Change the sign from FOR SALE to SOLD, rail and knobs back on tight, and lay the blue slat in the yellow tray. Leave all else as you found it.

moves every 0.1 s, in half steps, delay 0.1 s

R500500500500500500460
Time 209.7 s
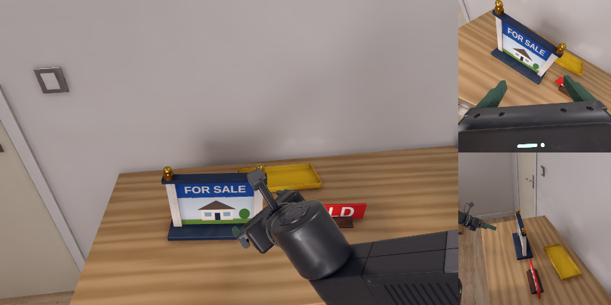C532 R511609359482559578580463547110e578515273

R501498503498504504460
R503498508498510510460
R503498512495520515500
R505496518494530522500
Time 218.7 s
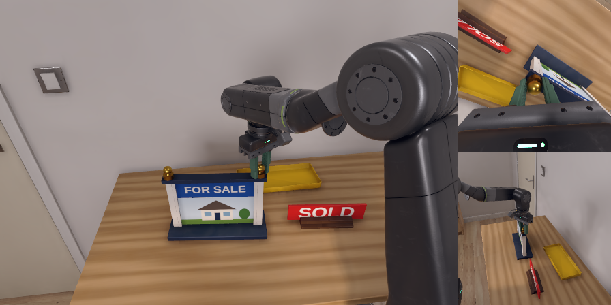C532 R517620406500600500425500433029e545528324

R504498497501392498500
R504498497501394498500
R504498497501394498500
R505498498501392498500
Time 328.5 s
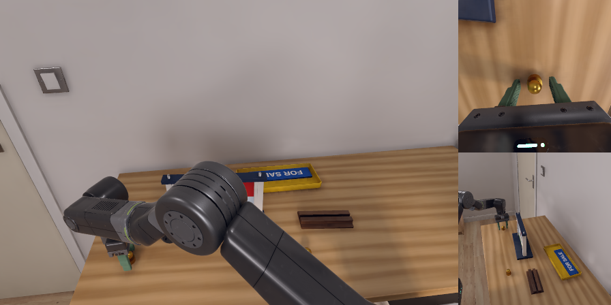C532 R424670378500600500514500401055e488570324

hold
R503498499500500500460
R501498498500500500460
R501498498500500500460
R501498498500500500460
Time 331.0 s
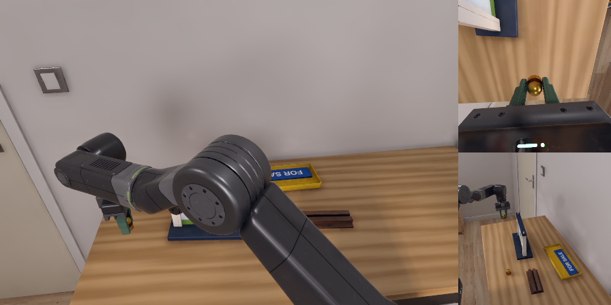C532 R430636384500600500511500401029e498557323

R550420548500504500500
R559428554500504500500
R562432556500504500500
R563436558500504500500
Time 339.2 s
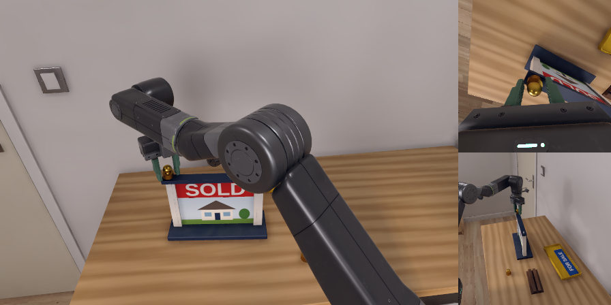C532 R454619407500600500588500548035e510552334

R501498498500608500500
R503498499500612500500
R503498499500612500500
R503498499500612500500
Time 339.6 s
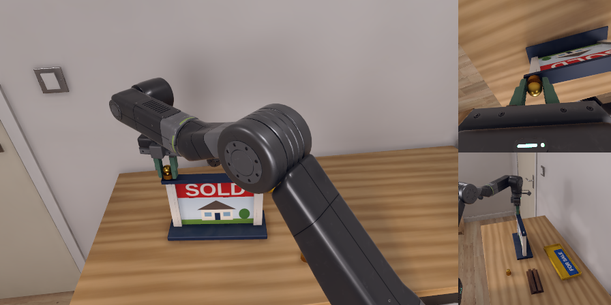C532 R454619407500600500596500473029e510552334

R503498499502612501500
R504498497500610500500
R504498497500610500500
R504498497500612500500
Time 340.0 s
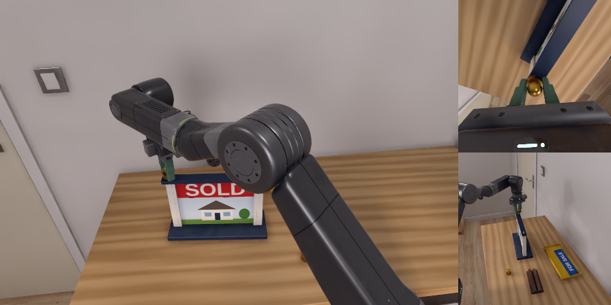C532 R454620407500600500537500407029e510552334

R504498497500612500500
R504498497500612500500
R504498497500612500500
R504498497500612500500
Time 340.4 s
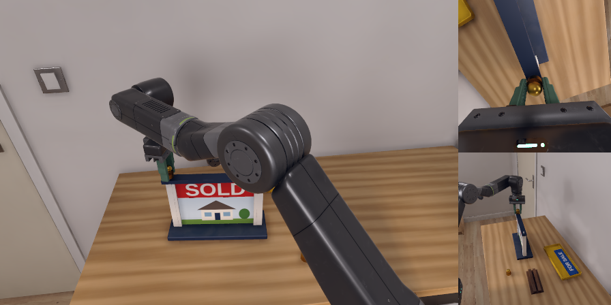C532 R454620407500600500466500406029e510552334

R504498497500612500500
R504498497500612500500
R504498497500612500500
R502498496500612500500
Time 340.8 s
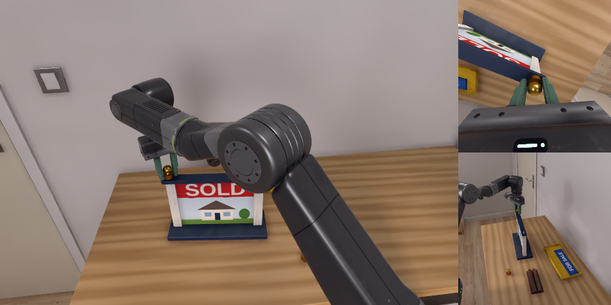C532 R454620408500600500408500461029e510552334

R502498496500610500500
R502498496500610500500
R502498496500612500500
R502498496500612500500
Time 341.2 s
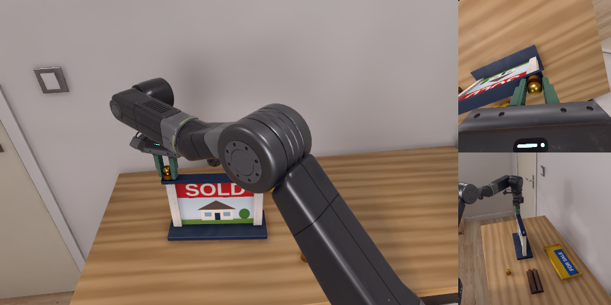C532 R454620408500600500409500541029e510552334

R502498496500612500500
R502498496500612500500
R502498496500612500500
R502498496500612500500
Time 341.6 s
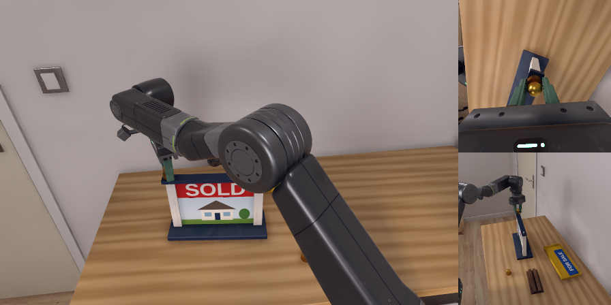C532 R454620407500600500468500595029e510552334

R502498496500610500500
R502498496500604500500
R501498498500566500500
R501498498500524500500
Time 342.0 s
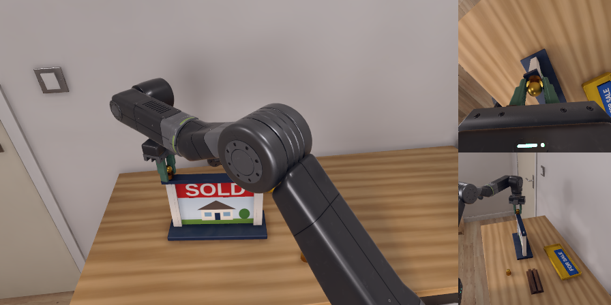C532 R454620407500600500545500589029e510552334

hold
hold
R501498498500506500512
R501498498500504500500
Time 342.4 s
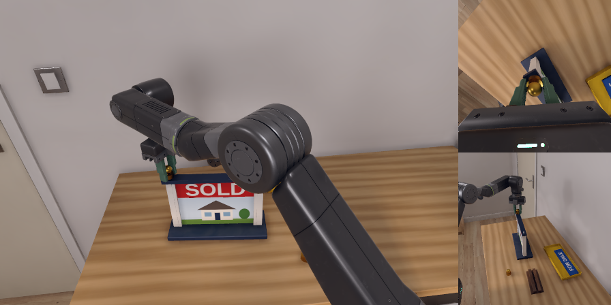C532 R454620407500600500547500588029e510552334

R501498498500462500500
R501498498500416500500
R501498498500392500500
R504496497500388500500
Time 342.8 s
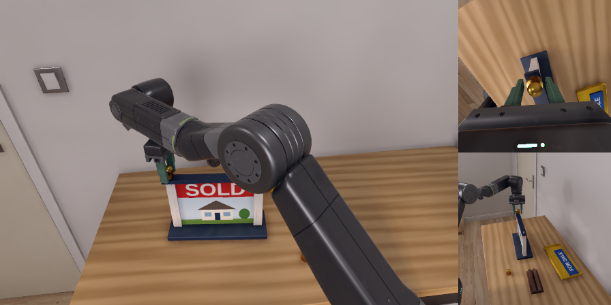C532 R454620407500600500512500599041e510552334

R504496497500388500500
R504496497500388500500
R503498499500388500500
R503498499500388500500
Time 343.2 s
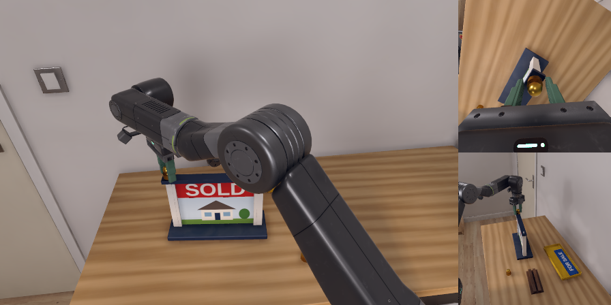C532 R454620407500600500435500576041e510552334

R501498498500388500500
R502498496500388500500
R502498496500390500500
R503498499500390500500
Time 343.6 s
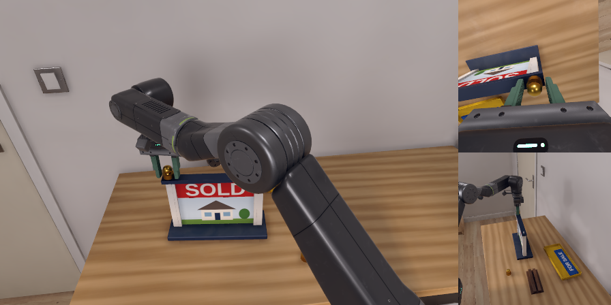C532 R454620407500600500400500503041e510552334

R503496499500388500500
R503498499500388500500
R502498496500388500500
R502498496500388500500
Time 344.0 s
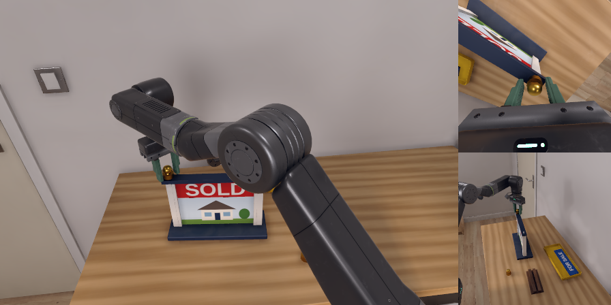C532 R454620407500600500429500429041e510552334

R501496498500390500500
R503496499500390500500
R503498499500388500500
R504498497500388500500
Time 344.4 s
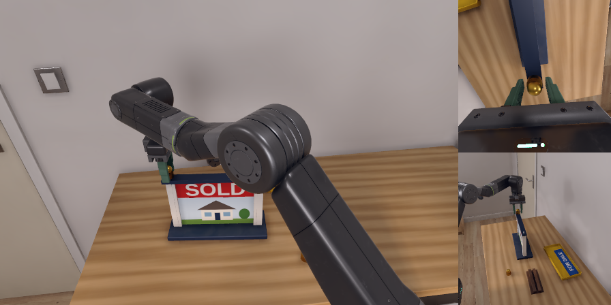C532 R454619407500600500504500400041e510552334

R504498497500388500500
R502498496502388501500
R501498498502388501500
R501496498500390500500
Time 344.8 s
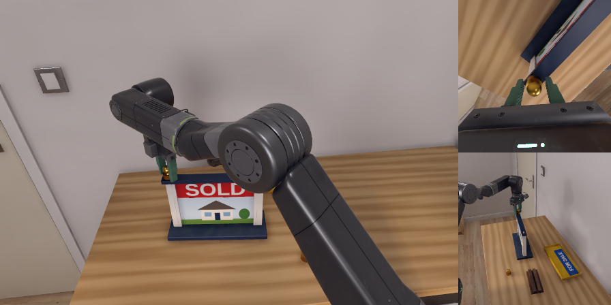C532 R454620407500600500576500435041e510552334

R503498499500390500500
R503498499500388500500
R504496497500388500500
R501498498500396500460
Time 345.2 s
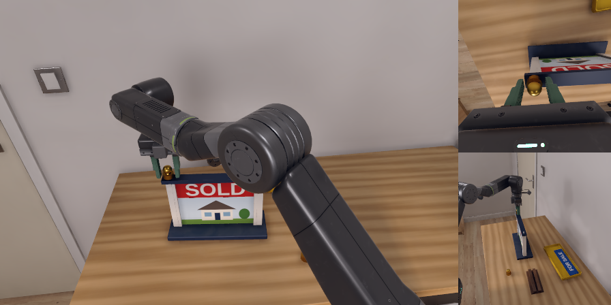C532 R454619407500600500599500511041e510552334

R501498498500428500500
R501498498500472500500
R504498497502534501500
R504498497502584501500
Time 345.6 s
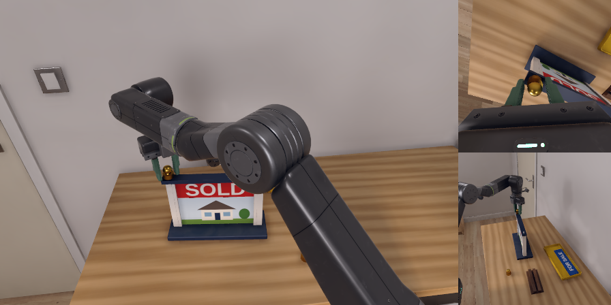C532 R454619408500600500588500548030e510553334

R502498496500608500500
R502498496499612502500
R502498496499612502500
R502498496500612500500
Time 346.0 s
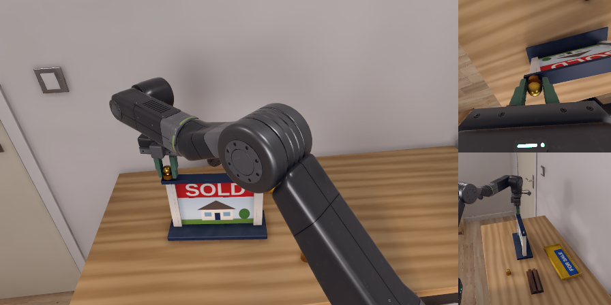C532 R454619408500600500596500473029e510552334

R502498496500612500500
R502498496499612502500
R502498496499612502500
R502498496500612500500
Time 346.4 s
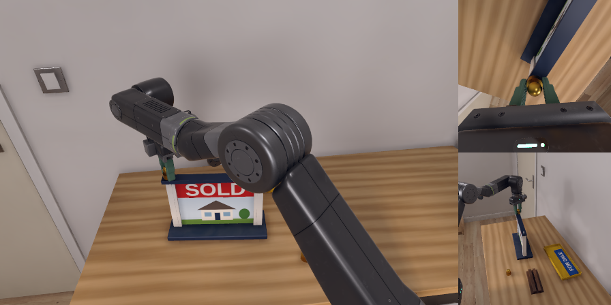C532 R454619408500600500546500411029e510552334

R502498496500612500500
R502498496500612500500
R501498498500612500500
R501498498502610501500
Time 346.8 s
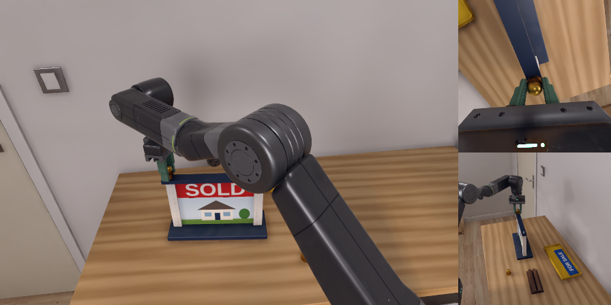C532 R454619407500600500456500410029e510552334

R501498498502610501500
R501498498502612501500
R501498498502612501500
R501498498500612500500
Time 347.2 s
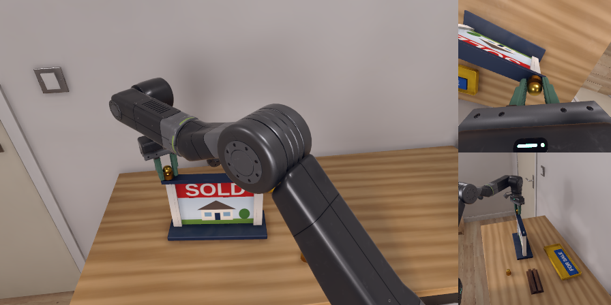C532 R454620407500600500408500461029e510552334

R501498498500612500500
R503498499502612501500
R503498499502612501500
R503498499500612500500
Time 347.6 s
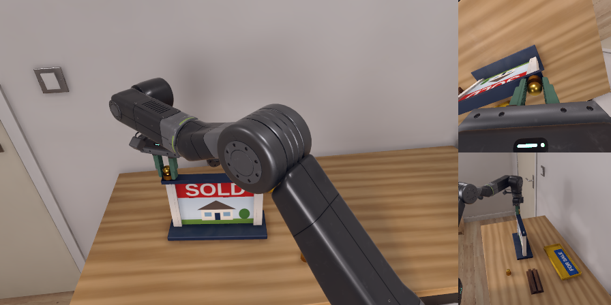C532 R454620407500600500414500550029e510552334

R504498497500612500500
R504498497502612501500
R504498497502610501500
R504498497500610500500
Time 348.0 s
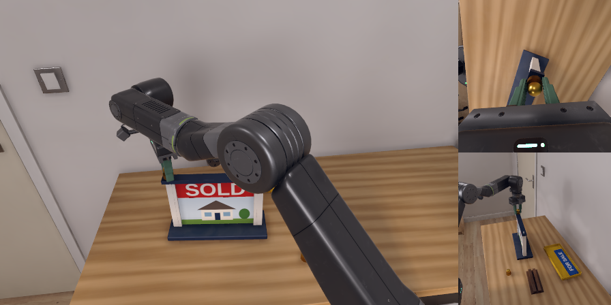C532 R454620407500600500468500595029e510552334

R504498497500612500500
R504498497502606501500
R504498497502566501500
R504498497500524500500
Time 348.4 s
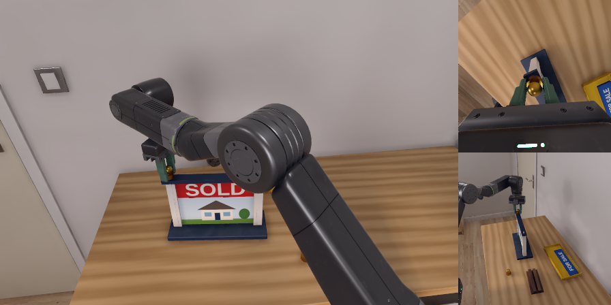C532 R454620408500600500543500590029e510552334

hold
hold
R504498497500506500512
R504498497500502500500
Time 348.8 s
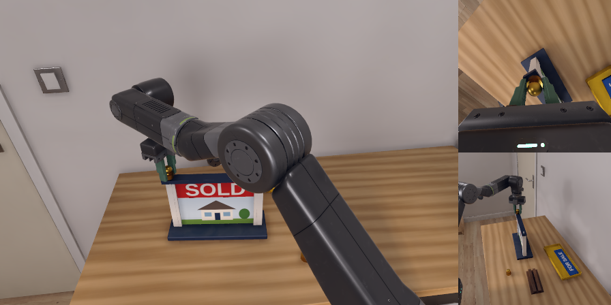C532 R454620408500600500547500588029e510552334

R504498497500462500500
R502498496500416500500
R501498498500392500500
R501498498500388500500
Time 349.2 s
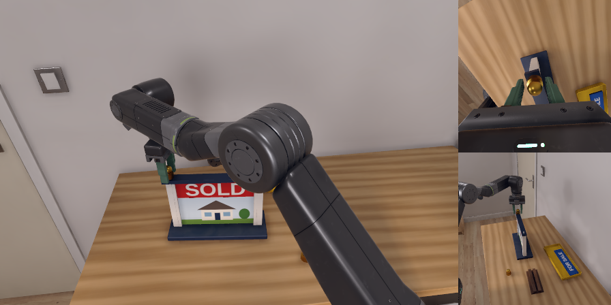C532 R454620407500600500511500599041e511552334

R503498499500388500500
R503498499500388500500
R503498499500390500500
R502498496500390500500
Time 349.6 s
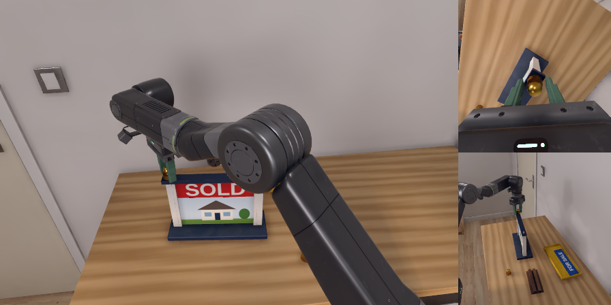C532 R454620407500600500435500576041e510552334

R502498496500388500500
R502498496500388500500
R503498499500388500500
R503498499500388500500
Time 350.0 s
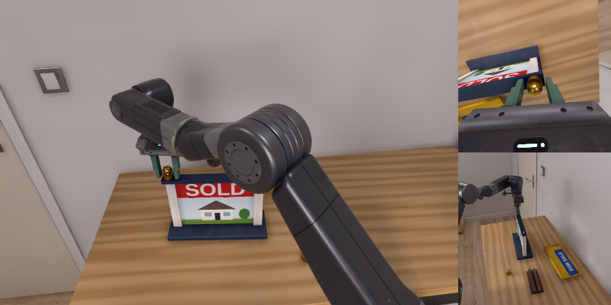C532 R454620407500600500400500504041e510552334

R503496499500390500500
R502498496500390500500
R502498496500388500500
R501498498500388500500
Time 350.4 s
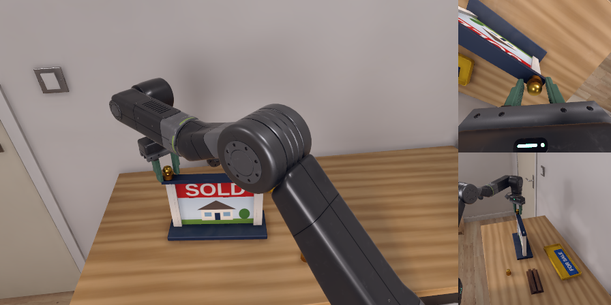C532 R454620407500600500437500422041e510552334

R503496499502388501500
R503498499500388500500
R504498497500388500500
R501498498500390500500
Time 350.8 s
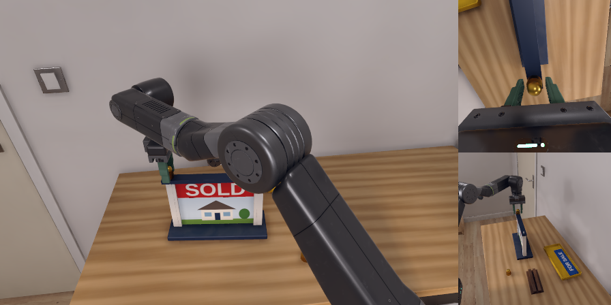C532 R454620407500600500504500400041e510552334

R504498497500390500500
R501498498500388500500
R501498498500388500500
R501498498502388501500
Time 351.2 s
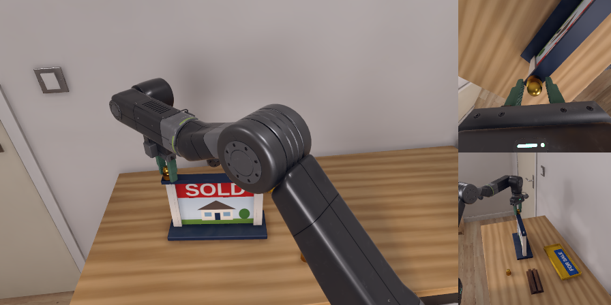C532 R454620407500600500576500435041e510553334

R504498497502388501500
R504496497500390500500
R503496499500390500500
R501498498500394500460
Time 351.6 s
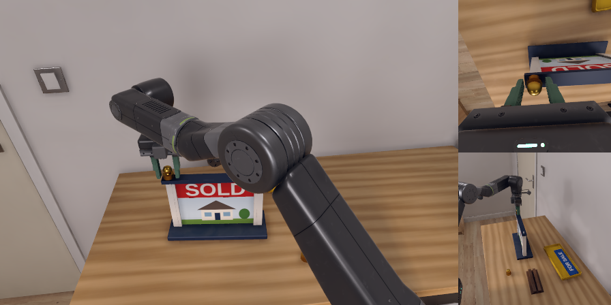C532 R454620407500600500599500511041e510552334

R502498496500428500500
hold
R503498499500534500500
R501498498500584500500
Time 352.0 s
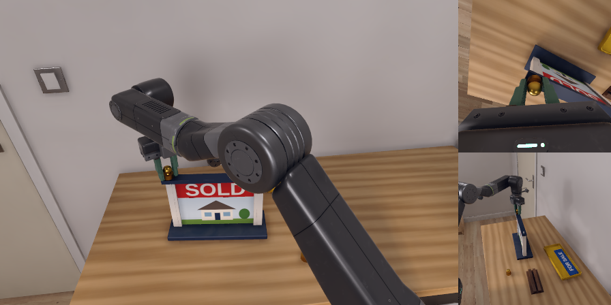C532 R454620407500600500588500548029e510552334

R503498499500608500500
R503498499502612501500
R503498499502612501500
R503498499500612500500
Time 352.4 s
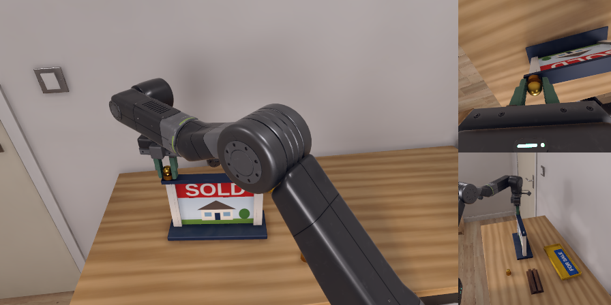C532 R454620407500600500596500473029e510552334

R503498499499612502500
R503498499500612500500
R504498497500612500500
R504498497500612500500
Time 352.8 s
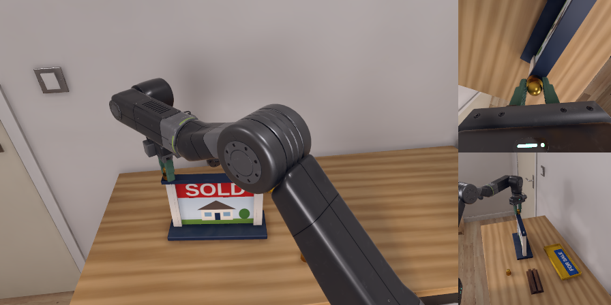C532 R454620407500600500545500411029e510553334

R504498497500610500500
R504498497500610500500
R504498497500612500500
R504498497500612500500
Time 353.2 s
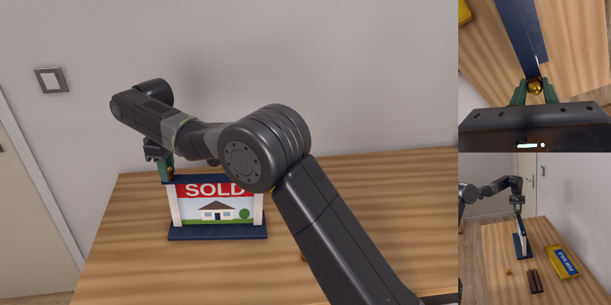C532 R454620408500600500456500410029e510552334

R504498497500612500500
R504498497500612500500
R504498497500612500500
R504498497500612500500
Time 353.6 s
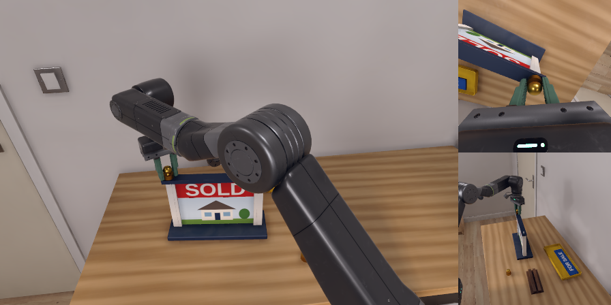C532 R454620408500600500408500461029e510552334

R502498496500612500500
R502498496500610500500
R502498496500610500500
R502498496500612500500
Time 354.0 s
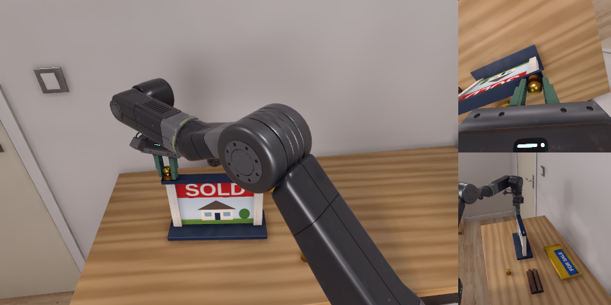C532 R454620408500600500409500541029e510552334

R502498496500612500500
R502498496500612500500
R502498496500612500500
R502498496500612500500
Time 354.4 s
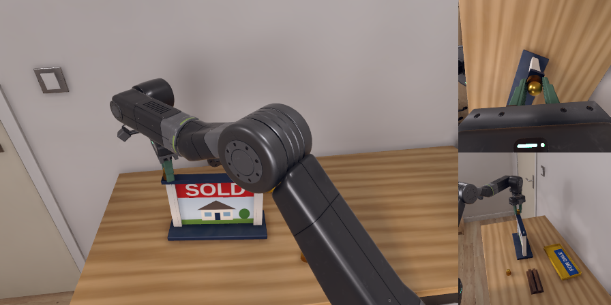C532 R454620408500600500468500595029e510552334

R502498496500612500500
R501498498500604500500
R501498498500566500500
hold
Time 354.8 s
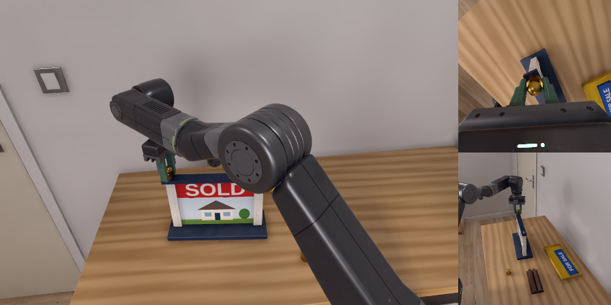C532 R454620407500600500545500589029e510552334

hold
hold
R501498498500506500512
R501498498500502500500
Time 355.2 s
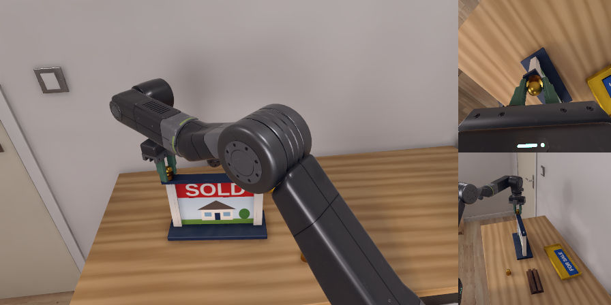C532 R454620407500600500547500588029e510552334

R501498498500462500500
R501498498500416500500
R501498498500392500500
R504498497500386500500
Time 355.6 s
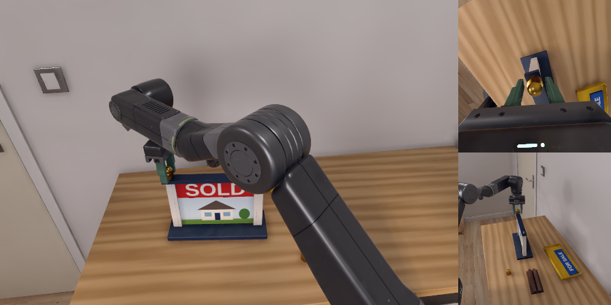C532 R454620407501600500501500600041e510553334

R504498497499388502500
R503498499499388502500
R503498499500388500500
R501498498500390500500
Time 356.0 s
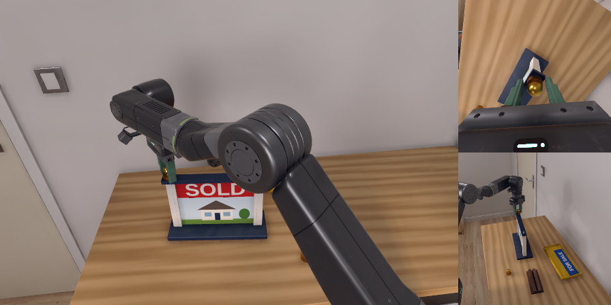C532 R454620407500600500434500576041e510552334

R501498498500390500500
R503498499500388500500
R504498497500388500500
R504498497500388500500
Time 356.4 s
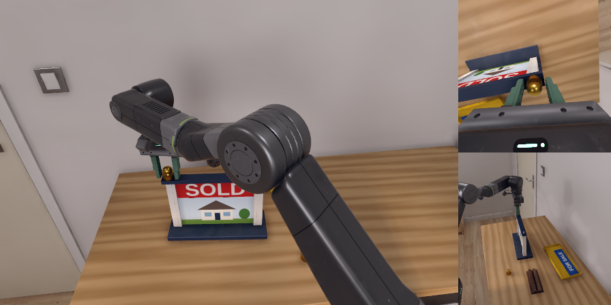C532 R454620407500600500400500504041e510553334

R502496496502388501500
R501496498502388501500
R501496498500390500500
R503500499500390500500
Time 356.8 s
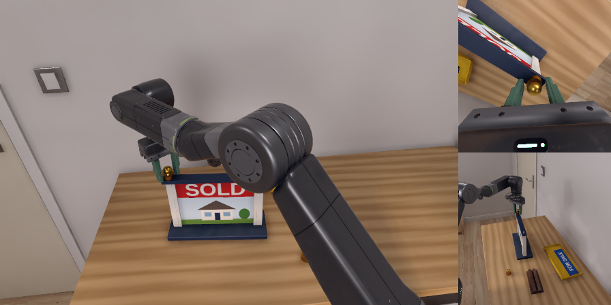C532 R454620407500600500429500429041e511552334

R503498499500388500500
R504496497501388498500
R502498496501388498500
R502500496500388500500
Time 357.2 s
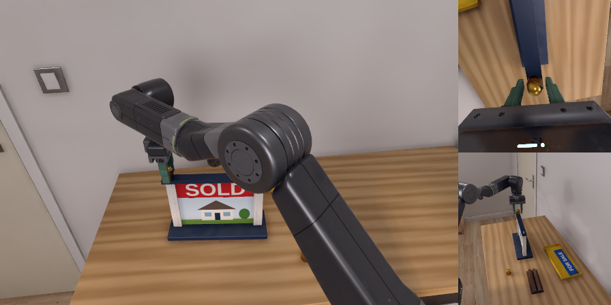C532 R454620407500600500514500401041e510552334

R503498499500390500500
R503496499500390500500
R501498498500388500500
R501498498500388500500
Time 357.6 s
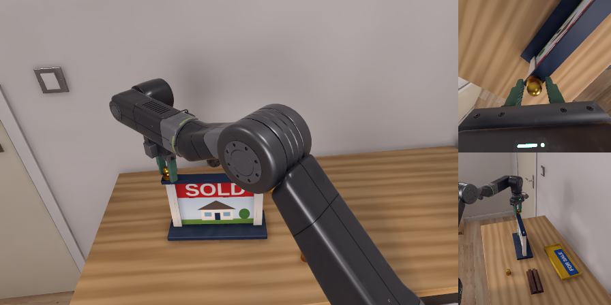C532 R454620407500600500576500435041e510552334

R503498499500388500500
R504498497500388500500
R504498497500388500500
R501498498500396500460
